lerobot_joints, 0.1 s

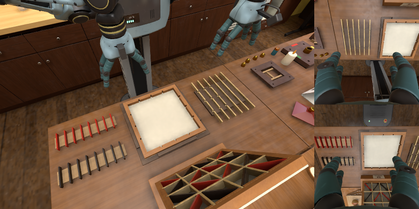R joints 137 44 -117 111 -58 87 148, 412 -166 291, 0 0 -100, 0 100 0, 112, tips 19 -66 131, 19 66 131, -19 66 131, -19 -66 131. L joints 126 43 -106 94 -64 98 -41, 470 195 323, 0 0 -100, 0 -100 0, 112, tips 19 66 131, 19 -66 131, -19 -66 131, -19 66 131. Torso joints 680. Base. Camera 767 -214 622, -51 22 -83, 42 91 -1
{"right_j1.pos": 136.8, "right_j2.pos": 44.4, "right_j3.pos": -117.4, "right_j4.pos": 110.9, "right_j5.pos": -57.6, "right_j6.pos": 86.6, "right_j7.pos": 147.5, "right_grip.pos": 100, "right_thumb_x.pos": 18.6, "right_thumb_y.pos": -65.8, "right_thumb_z.pos": 131.2, "right_index_x.pos": 18.6, "right_index_y.pos": 65.7, "right_index_z.pos": 131.2, "right_middle_x.pos": -18.6, "right_middle_y.pos": 65.7, "right_middle_z.pos": 131.2, "right_ring_x.pos": -18.6, "right_ring_y.pos": -65.7, "right_ring_z.pos": 131.2, "left_j1.pos": 125.6, "left_j2.pos": 43.3, "left_j3.pos": -105.5, "left_j4.pos": 93.8, "left_j5.pos": -64.0, "left_j6.pos": 98.0, "left_j7.pos": -41.2, "left_grip.pos": 100, "left_thumb_x.pos": 18.6, "left_thumb_y.pos": 66.1, "left_thumb_z.pos": 131.0, "left_index_x.pos": 18.6, "left_index_y.pos": -66.1, "left_index_z.pos": 131.0, "left_middle_x.pos": -18.6, "left_middle_y.pos": -66.1, "left_middle_z.pos": 131.0, "left_ring_x.pos": -18.6, "left_ring_y.pos": 66.1, "left_ring_z.pos": 131.0, "t1.pos": 680.3, "forward.pos": 0.0, "left.pos": 0.0, "turn_left.pos": 0.0}

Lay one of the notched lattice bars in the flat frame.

{"right_j1.pos": 136.7, "right_j2.pos": 44.7, "right_j3.pos": -117.4, "right_j4.pos": 111.0, "right_j5.pos": -57.8, "right_j6.pos": 86.7, "right_j7.pos": 146.9, "right_grip.pos": 100, "right_thumb_x.pos": 18.6, "right_thumb_y.pos": -65.8, "right_thumb_z.pos": 131.2, "right_index_x.pos": 18.6, "right_index_y.pos": 65.7, "right_index_z.pos": 131.2, "right_middle_x.pos": -18.6, "right_middle_y.pos": 65.7, "right_middle_z.pos": 131.2, "right_ring_x.pos": -18.6, "right_ring_y.pos": -65.7, "right_ring_z.pos": 131.2, "left_j1.pos": 125.5, "left_j2.pos": 43.3, "left_j3.pos": -105.6, "left_j4.pos": 93.9, "left_j5.pos": -64.1, "left_j6.pos": 97.8, "left_j7.pos": -41.1, "left_grip.pos": 100, "left_thumb_x.pos": 18.6, "left_thumb_y.pos": 65.1, "left_thumb_z.pos": 131.0, "left_index_x.pos": 18.6, "left_index_y.pos": -65.1, "left_index_z.pos": 131.1, "left_middle_x.pos": -18.6, "left_middle_y.pos": -65.1, "left_middle_z.pos": 131.1, "left_ring_x.pos": -18.6, "left_ring_y.pos": 65.1, "left_ring_z.pos": 131.0, "t1.pos": 680.2, "forward.pos": 0.0, "left.pos": 0.0, "turn_left.pos": 0.0}
